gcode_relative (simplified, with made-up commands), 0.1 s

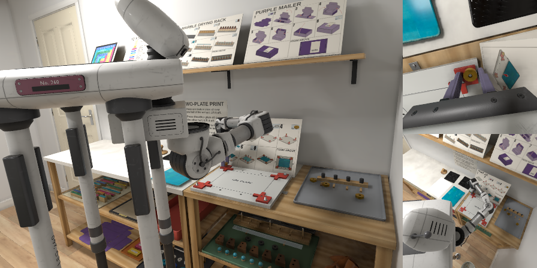R 429 562 842, 0 0 -100, 61 80 0, 38. Base. Camera 238 -739 1326, 5 97 -23, 99 -7 -7

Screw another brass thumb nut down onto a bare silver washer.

G91 G1 X0.3 Y0.0 Z9.0
